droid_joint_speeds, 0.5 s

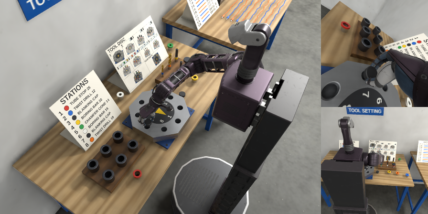R joints 55 17 -84 103 41 -58 26, 415 118 889, 0 0 -100, 49 87 0, 32, tips 12 13 105, 19 58 106, 4 58 106, -9 35 47, -18 35 43. Torso joints 733. Base. Camera -43 730 1997, 32 -52 -79, -84 -54 1

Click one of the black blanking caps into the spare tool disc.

[-0.02, -0.01, -0.01, -0.03, -0.01, 0.03, -0.01, 0.78, 0.000, 0.000, 0.000, 0.000, 0.000, 0.000, 0.000, 0.000, 0.000, 0.000, 0.000, 0.000, 0.000, 0.000, 0.000, 0.000, 0.000, 0.000, 0.000]
